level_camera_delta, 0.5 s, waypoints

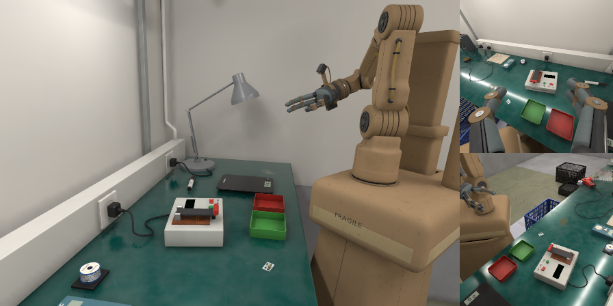R 200 72 805, -88 37 -28, -29 4 96, 87, tips 0 -51 122, 10 50 124, -10 50 124. Camera 422, 1 25 97, 100 -3 0

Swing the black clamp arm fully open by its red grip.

R485519492505472471474t500512495i500485491m500485491
